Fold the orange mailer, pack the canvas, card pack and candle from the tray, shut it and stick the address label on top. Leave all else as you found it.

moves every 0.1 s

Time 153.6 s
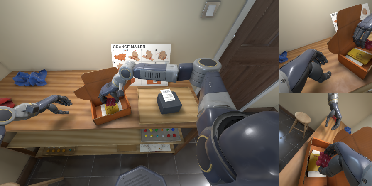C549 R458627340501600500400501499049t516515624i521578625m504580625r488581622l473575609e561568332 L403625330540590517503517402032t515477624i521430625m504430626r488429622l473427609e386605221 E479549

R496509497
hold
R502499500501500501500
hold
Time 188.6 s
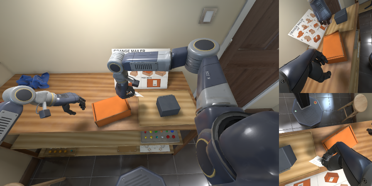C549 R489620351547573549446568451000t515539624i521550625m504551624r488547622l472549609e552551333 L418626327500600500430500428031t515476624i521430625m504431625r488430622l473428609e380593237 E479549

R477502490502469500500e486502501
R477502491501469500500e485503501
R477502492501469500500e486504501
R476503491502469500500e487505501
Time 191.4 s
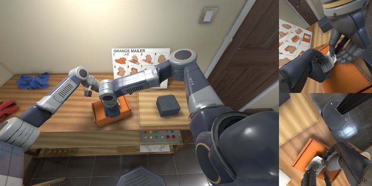C549 R462637339471567568521574436000t515539624i521550625m504551624r488547622l472549609e540560334 L452638350493599489407489466030t515476624i521431625m504431625r488430622l473428609e404586277 E479549

L499509499
L500508499
L499507498
Li500497501
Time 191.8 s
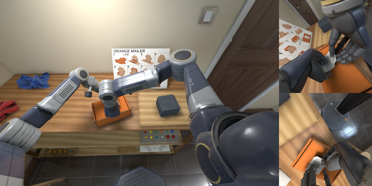C549 R462637340471567568521574436000t515539624i521550626m504551624r488547622l472549609e539561334 L452640350494599490407491466028t515476624i521433624m504432625r488430622l473428609e404587277 E479549

Lm500498501
Li500496502
Rt501506498i500496498m500498499 Li500495502m500497501
R500497499t500499500i500499500m500499500
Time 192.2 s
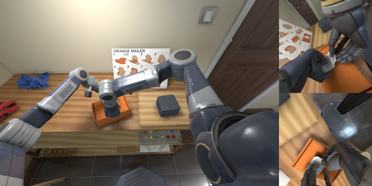C549 R462637340471567568521574436000t515539624i522551626m504552625r488547622l472549609e539561334 L452639350494599490407491466029t515476624i521433625m504432625r488430622l473428609e404587277 E479549

Rt500498500i500501500m500501500r500502500l500502500 Li499494502
R501497498t500497500i500502500m500502500r500503500l500503500 Lm500497501
R502497495t500496500i500503500m500503499r500505500l499504500 Li499493501
R504497492t500492500i500512500m500507499r501507499l500512500
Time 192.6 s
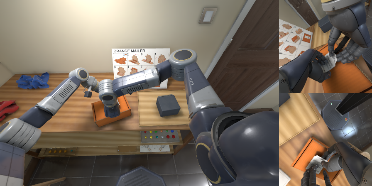C549 R462636339470567568521574436006t515535624i522556627m504557625r488551621l472552609e540561334 L452639350494599490407491466030t515476624i521431626m504431625r488430622l473428609e404588277 E479549

R506497488t500494500i500512498m500509499r500512500l499512500
R507497485i499511498m500509500r500509500l500508500
R508497480i499502499r499509501l500506500 Lm500497502
R509497475m500503499
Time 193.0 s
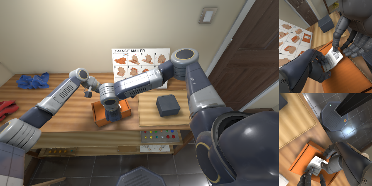C549 R465635332470567568520574436021t515530624i521566625m504567625r488563622l472564609e541560334 L452640350494599490406491466031t515476624i521429626m504431625r488430622l473428609e404588277 E479549

R511494473i500497500m500499500e502494500 Li501497500m499496502
R513490470i500498500m500497500e502491500
R515484467e503489500 L498501499m499496502
R516477464e501487499 L498491499i500499501m499495503
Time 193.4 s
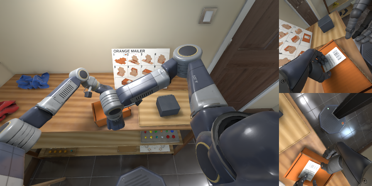C549 R470631321470567568520574436019t515530624i521564625m504565625r487564622l472566609e542556334 L452640350493599490406490466032t515476624i521427626m504431625r488430622l473428609e404588277 E479549

R513478471e500487499 L502485491i500501500
R506488486 L509487478i500503500m501500500
R501497496 L510497475i500503499m501503498
L506506486
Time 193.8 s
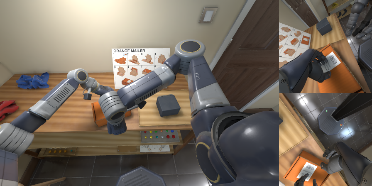C549 R474625313470567568520574436019t515530624i521564625m504564625r487564622l472566609e542553334 L455636343492599490407489466032t515476624i521430625m504429626r488430622l473428609e400588274 E479549

L502512496m500502499e501503498
R501501500 L500514500
L500506499
L501491498
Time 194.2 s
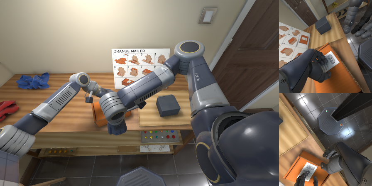C549 R474626313471567568520574436019t515530624i521564625m504564625r487564622l472566609e541553333 L455640343493599490407489466030t515476624i521430625m504431625r488430622l473428609e400590273 E479549

L503484492
L508487482
L508497479
L505506488
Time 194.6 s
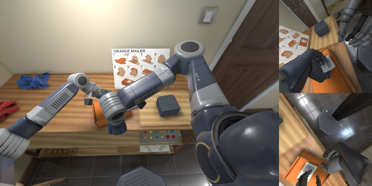C549 R474626313471567568521574436019t515530624i521564625m504564625r487564622l472566609e542553333 L457636337492599490407489466031t515476624i521430625m504430625r488430622l473428609e397590270 E479549

L501512497
L500515500e502504500
L501511499
L500505499
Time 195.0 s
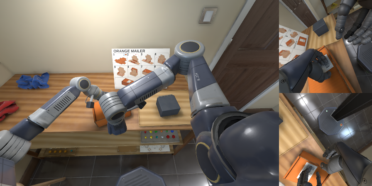C549 R474625313471567568520574436019t515530624i521564625m504564625r487564622l472566609e542553334 L458640337493599490407490466030t515476624i521430625m504432624r488431622l473428609e397592269 E479549

Lr500499500
hold
Lm500497502
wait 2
Rt500490500i500510500m500509500r500510500l500510500 L499488498t500509500i499490500m499485502r500488500l500491500
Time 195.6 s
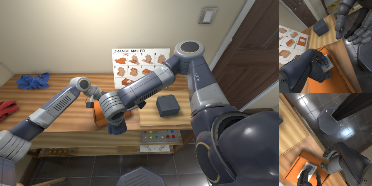C549 R474625313471567568520574436020t515530624i521564625m504564625r487565622l472566609e541553334 L458640337493599490407490466031t515476624i521430625m504431625r488430622l473428609e397592269 E479549

R502499500500501500500t500483500i500517500m500517500r501511500l500513500 L496473496500499501500t500511500i499486500m499481502r500486499
R515500505500506500500r501512500l501513500 L485469490501494500500i500490500m500488500r500490500l500492500
R529500510500512500500i500508500r500509500l500509500 L472475482502489499500i500497500m500499499r500498500l500496500e475495473
R535501513500514500500 L463481476504486498500e471500460
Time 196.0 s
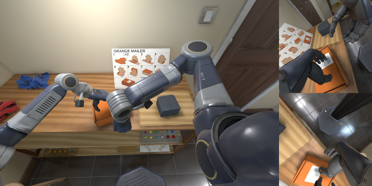C549 R482626316479567571513574434052t515514624i521580625m504581625r488580622l472582610e548553333 L449629331495600492411492455054t515487624i521418625m504417625r488418622l472417609e391589263 E479549

R536501515501514500500 L459485473504484498500i500501500e473505453
R535501515501515500500 L457488473503483499500m500502500e478507451
R535501515500515500500 L457489473503483499500e483507450
R536501515500514500500 L457488473504483498500e488507449
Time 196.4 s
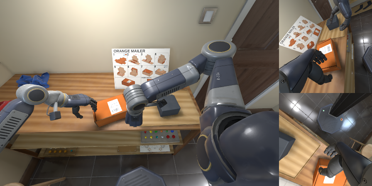C549 R496626323493567574500574433053t515513624i521581625m504581625r487581622l472583610e564552331 L433624322498600497423496436053t515487624i521419625m504419625r488418622l472417609e381591241 E479549

R534501514500513500500 L460489475504484499500e493506452
R521501508500509500500 L476493484502490499500
hold
L500500500
